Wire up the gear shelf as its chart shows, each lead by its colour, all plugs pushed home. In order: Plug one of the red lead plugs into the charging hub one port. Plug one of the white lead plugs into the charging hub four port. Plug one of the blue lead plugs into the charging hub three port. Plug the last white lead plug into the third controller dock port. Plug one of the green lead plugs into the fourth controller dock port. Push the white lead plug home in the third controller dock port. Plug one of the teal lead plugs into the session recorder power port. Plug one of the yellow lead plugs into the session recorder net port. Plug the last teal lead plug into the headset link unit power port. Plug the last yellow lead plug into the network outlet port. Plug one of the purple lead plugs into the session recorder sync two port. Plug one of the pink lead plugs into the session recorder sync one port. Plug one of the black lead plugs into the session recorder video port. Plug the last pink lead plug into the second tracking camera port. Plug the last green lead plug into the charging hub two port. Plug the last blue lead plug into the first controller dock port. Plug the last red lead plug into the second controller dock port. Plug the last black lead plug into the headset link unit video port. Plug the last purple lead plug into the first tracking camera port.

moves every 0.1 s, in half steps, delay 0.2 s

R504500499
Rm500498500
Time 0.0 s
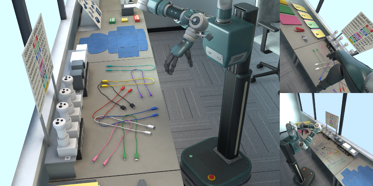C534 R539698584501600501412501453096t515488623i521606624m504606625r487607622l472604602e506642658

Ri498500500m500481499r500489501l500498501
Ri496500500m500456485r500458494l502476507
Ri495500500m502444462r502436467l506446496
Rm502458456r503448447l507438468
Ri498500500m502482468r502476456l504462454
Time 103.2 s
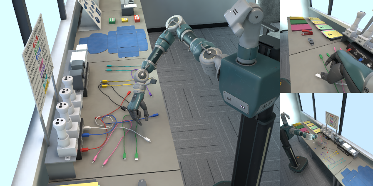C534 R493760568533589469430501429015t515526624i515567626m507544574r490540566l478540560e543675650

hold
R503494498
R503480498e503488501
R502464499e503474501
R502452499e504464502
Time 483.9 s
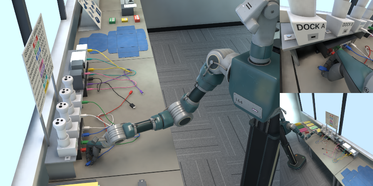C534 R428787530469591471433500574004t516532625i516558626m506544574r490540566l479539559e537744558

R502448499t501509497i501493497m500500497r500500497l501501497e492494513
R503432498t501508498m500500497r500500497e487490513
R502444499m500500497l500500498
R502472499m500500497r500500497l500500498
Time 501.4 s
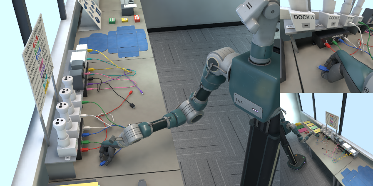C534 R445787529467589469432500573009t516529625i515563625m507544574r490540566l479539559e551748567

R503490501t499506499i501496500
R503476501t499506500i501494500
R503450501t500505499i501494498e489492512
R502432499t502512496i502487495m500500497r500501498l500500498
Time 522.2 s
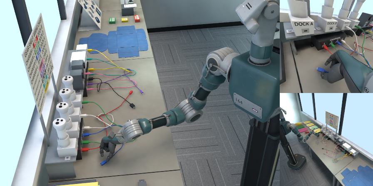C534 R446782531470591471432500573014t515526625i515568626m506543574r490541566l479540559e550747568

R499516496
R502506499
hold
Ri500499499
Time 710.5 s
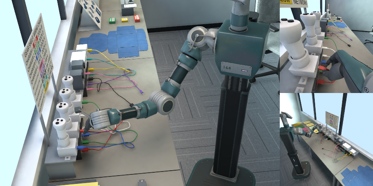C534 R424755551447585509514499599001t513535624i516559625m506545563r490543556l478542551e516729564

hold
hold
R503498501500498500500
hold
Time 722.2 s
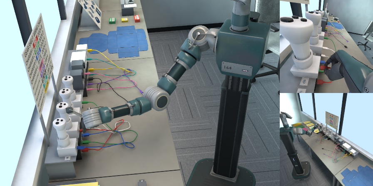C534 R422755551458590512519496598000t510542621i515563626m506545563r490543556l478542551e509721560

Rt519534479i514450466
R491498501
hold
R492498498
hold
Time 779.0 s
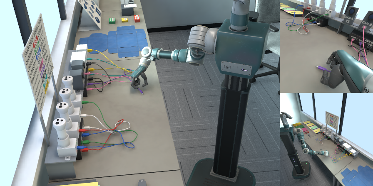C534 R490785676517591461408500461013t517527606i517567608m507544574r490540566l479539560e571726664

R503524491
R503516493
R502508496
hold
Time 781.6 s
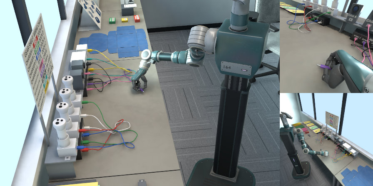C534 R490786674518591462409501460000t517535606i520556607m507544572r490540564l479539558e571727663

R499490498m500500497r500500497l500500498
Rm500500497r500500497l500500498
Rt501506497m500500497l500500498
Rm500500497r499501497l500501498
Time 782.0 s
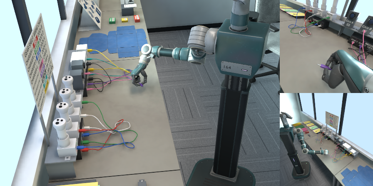C534 R490779674518591462409501460000t518535606i519556607m507544568r491540561l479540555e573725665

R502496492
R503486464500502500500m500501498l500501499
R503476433500506500500
R493470403502512499500m500501498r500502499l500501499
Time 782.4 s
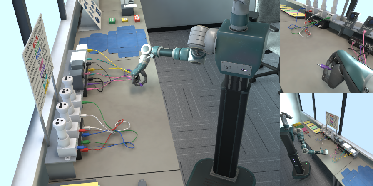C534 R490778673518591462409501460000t518535606i519556607m507544565r490541557l479540552e573725664

R478466387500518500500e529528464
R458472386500524500500t501507496i501493496e508534461
R438478397500530500500t502509495i502492495
R426482410500534500500t502511494i502490494
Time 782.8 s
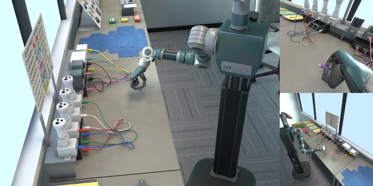C534 R487772652514591460405501469001t518535606i519556607m507545563r490542556l478541551e581729659

R420482424498538501500t501506497i501494497r500501499
R424484440498538501500t501507497i501493496
R434486455501534502500t501508496i502492495
R454490471501524502500
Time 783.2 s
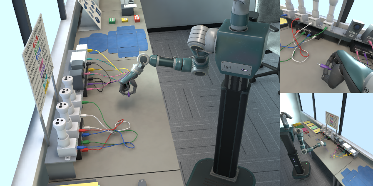C534 R471768634503591458400501494001t518535606i519556607m507545562r490543556l478541551e575736652

R472494483500514500500t501506497i501494497
R486498490500508500500
R494500494
hold
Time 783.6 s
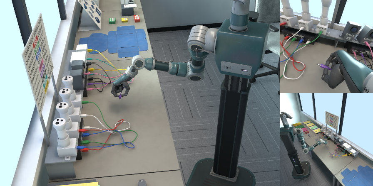C534 R461767628497591458401501510001t518535606i519556607m507545562r490543556l478541551e568740647

hold
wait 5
R486494504500516500500e489510483
R470486513500532500500e477518470
R459480518500546500500i502493496
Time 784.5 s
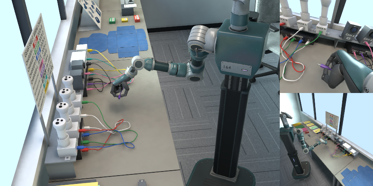C534 R461767628496591458401501511001t518535606i519556607m507545562r490543556l478541551e568741647

R455478523502552499500i501494496
R456480527503556501500t501508496i502492495
R459482532503558501500t501509495i501491494
R461484536502558499500t501511494i502489493
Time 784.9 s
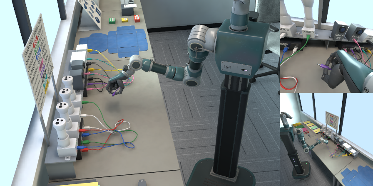C534 R452763633484591461408501540001t518535606i519556607m507545562r490543556l478541551e562745639

R465486538502558499500t501513493i502487492
R467490541503560498500t502515492i503486491
R468492543503560498500t502515491i503486490
R467494541503558498500t502518491i504483490
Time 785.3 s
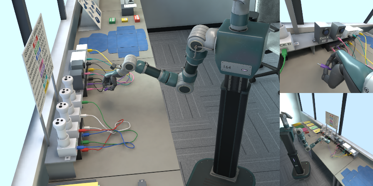C534 R443760641470591472433501574000t518535605i519556607m507545562r490543555l478541551e551748629

R466496539502558499500
R463498532502552499500e427484474
R465500523502544499500e433480482
R472502516502534499500t502516491i504484489
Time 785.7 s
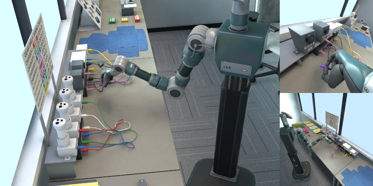C534 R435759650462592488471501596000t518535606i519556608m507545562r490543555l478541551e537748619

R479500509502524499500t501511494i502488493l500501499
R489500505500514500500t501507496i502492495
R495500503501508502500
Rt501508496
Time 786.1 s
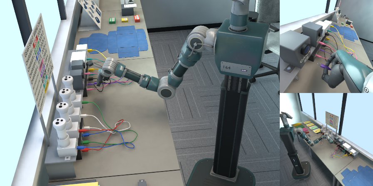C534 R428759655461592499497500600000t518535606i519556608m507545562r490543555l478542551e526744616

Rl500500501
hold
hold
hold
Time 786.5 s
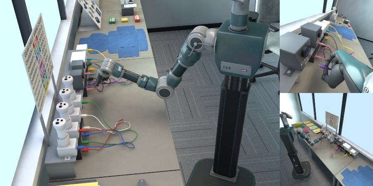C534 R427760655461592501500499600001t518535606i520555608m507545562r490543555l478542550e525744615

hold
R503498501
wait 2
R477500498499498498500
R455504497497496499500
R456502496498496501500
R473500496t502509495i501491494
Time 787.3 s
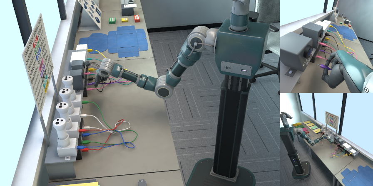C534 R424760655461592500499500600001t518535606i520555608m507545562r490543555l478542551e523743615

R489496498t502508496i500492495
hold
hold
hold
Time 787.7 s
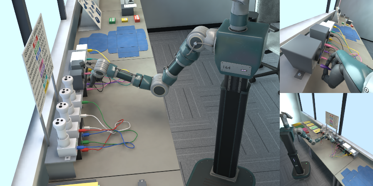C534 R418760655461592499498500600001t519535606i519555608m507545562r490543555l478542551e518740615

R500498500
R497498499
R493498497
R493498497500502500500
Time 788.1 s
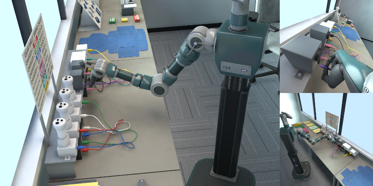C534 R418760655461592499498500600001t519535606i519555608m507545562r490543555l478542551e518740615

R494494499500506500500
R498490501500510500500
R500492500500508500500t502510495i502491494
Rt502513494i502489493
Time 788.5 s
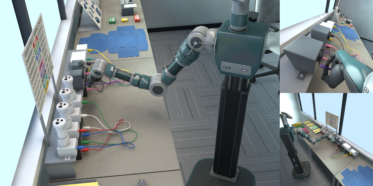C534 R417760654461592500501500600001t518534606i519555608m507545562r490543555l478542551e516739615

Rt503514492i503487492
Rt503516491i502485490
Rt503518489i501482487
R497498499i503483488
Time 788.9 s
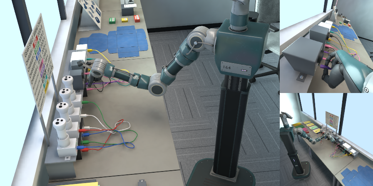C534 R417759654461592501503500600001t518535606i520556608m507545562r490543555l478542551e515738614

R492498498
R487498499
R486498500
R490498499
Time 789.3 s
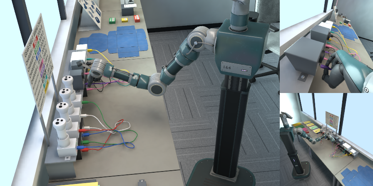C534 R416759654461592501503500600000t517535606i519555608m507545562r490543555l478542551e514737614

hold
hold
R497498499t504515492i503486491
R503500501t502506497i501494497
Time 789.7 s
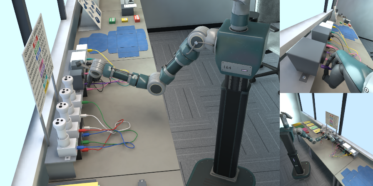C534 R415759654461592501503500600000t516535606i519556608m507545562r490543555l478542551e513737614

Rt500499500i500501500
R504500499t500499500
R514500500500494507500t500498500i500502500
R524502501499488513500t500497500i500502500
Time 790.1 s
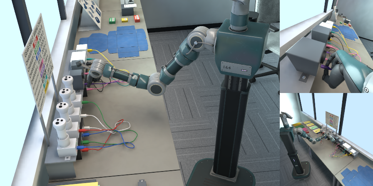C534 R415760654461592501503500600002t516534606i518557608m507545562r490543555l478542551e513737614

R527502501500486514500t500496500i500502499
R521500503500488514500t500498500i500502499
R511500502t500501500i499503500m500499503r500499502l500499502
Rt501502500m500499507r500498506l500499503
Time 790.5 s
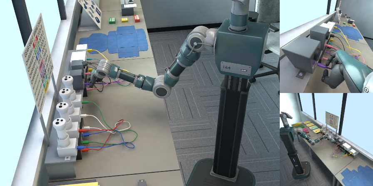C534 R418760654453588497495500600006t516531606i518559608m507545562r490543555l478542551e520742615

R502498499m500498507r500498504l501498505
Rm499499507r500498507l501499503
Rt500502501i500497500m499500506r500499506l501498506
Rt501505501i501495500
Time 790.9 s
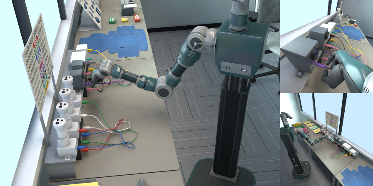C534 R419760654451587496493501600005t517532606i518562608m507543569r490541560l478541555e523743615

Rt500504500
R500498500t500503500i501494500
Ri501495500
Rt500501500i500495500
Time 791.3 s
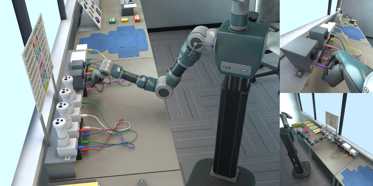C534 R419760654451587496493501600000t518536607i519558608m506543574r490540566l478539560e523743615

R500496500t500499499i500497498
R494496499501498502500t501507495i501491494m500500498r500500498l501500498
R488496496t502514492i503486491m500500497r500500497e489492509
R482496495t502515491i503485490m500500497l501500497
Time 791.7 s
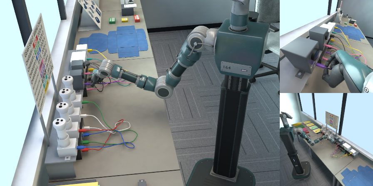C534 R419759655451587496493501600000t517536606i519554608m506543574r490540566l478539560e523743615

R476496492499498503500i503485491m500500497r500500497l501500497
R471498493m500500497r500500497
R473496492m500500497r500500497l500500498
R471496493m500500497r500500497l500500498
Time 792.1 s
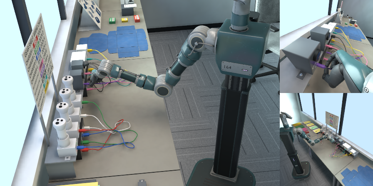C534 R417760655451587496493500600000t517537606i519553607m506543570r490540562l479539556e522742616

hold
R473496492m500500497r500501497l500501498
hold
R476496492t503514492i503486492l500500498
R488498496t501506500i501494500m500500501r500500501l500500501
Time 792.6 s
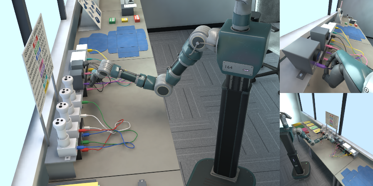C534 R417760655451587496493501600000t517537605i519553607m506544567r491540559l479539554e521742616

R501500502500500500500t498489509i497514509m500500502r500499504l501498503
R506500501t497476511i496530511m500500507r500499508l500499506
R504500499t497471510i496535510m500501505
R520482501i498522503m500500506r499501504
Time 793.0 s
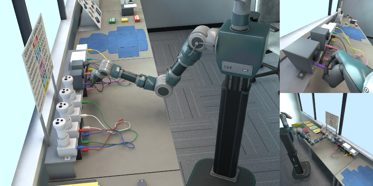C534 R418760655450587496493500600000t517536608i519554609m506543566r491541559l479539554e522742616

R542462501t500491501i500507500m500500504r499500502l500500502
R574446503501500497500
R601440507i500499500e551520512
R618444508499500496500t501500500e564524513
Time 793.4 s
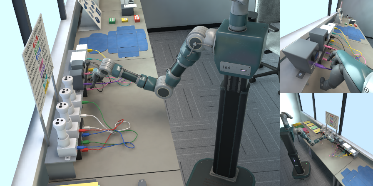C534 R421757654451587496493501600042t514508618i515587618m506543573r490540565l478539559e524744616

R625454508501500494500e567522510
R627460507500500493500e566520509
R625460508500500493500e563516508
R614464508500500493500e554510509
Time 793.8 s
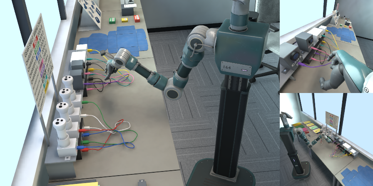C534 R445745656453588497493500600042t515508618i515586618m506543574r490540566l478539559e538749617

R599468508500500493500e547506512
R578474505e534504511
R557482503499500496500
R532490501
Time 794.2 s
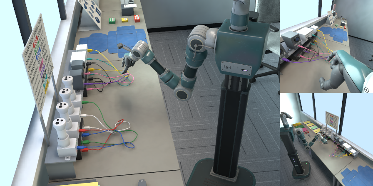C534 R469737658457590497493500600042t515508618i515586618m506543575r490540566l478539559e550751619

hold
hold
hold
hold
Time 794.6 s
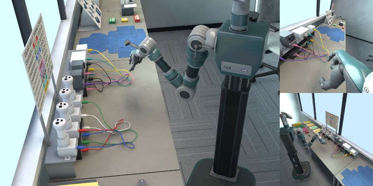C534 R477735659459591496493501600041t515508618i515586618m506543575r490540566l478539559e554752620

hold
hold
hold
hold
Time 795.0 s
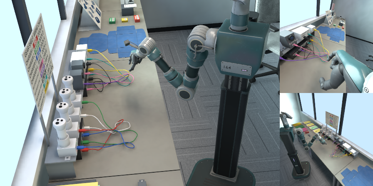C534 R476735659459591496493501600041t515508618i515586618m506543575r490540566l478539559e553752620

hold
hold
hold
hold
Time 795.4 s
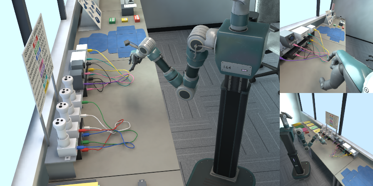C534 R476735659459591496493501600041t515508618i515586618m506543575r490540566l478539559e553752620

done
